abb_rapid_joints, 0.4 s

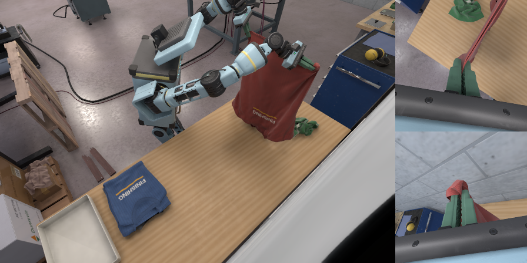R joints 125 10 -90 39 -127 66 -99, 741 -208 652, 88 -28 -38, -44 -77 -46, 4. L joints 137 13 -79 65 96 -105 25, 490 74 655, 46 -4 -89, -45 -87 -19, 3. Torso joints 514. Base. Camera 292 -1005 1207, -6 60 -80, 100 6 -3
T_ROB_R: MoveAbsJ [124.8,9.5,-90.1,39.2,-126.7,66.4,-99.5], vmax, fine, tool0;
T_ROB_R: g_MoveTo 4.3;
T_ROB_L: MoveAbsJ [136.9,13.2,-78.8,65.0,96.0,-105.4,25.1], vmax, fine, tool0;
T_ROB_L: g_MoveTo 2.7;
Set_torso [514.3];
Set_base [0.0,0.0,0.0];

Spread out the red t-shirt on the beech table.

T_ROB_R: MoveAbsJ [123.0,20.3,-91.5,58.3,-128.4,70.5,-91.5], vmax, fine, tool0;
T_ROB_R: g_MoveTo 0.0;
T_ROB_L: MoveAbsJ [135.7,14.6,-81.5,75.4,98.7,-102.7,33.5], vmax, fine, tool0;
T_ROB_L: g_MoveTo 0.0;
Set_torso [515.2];
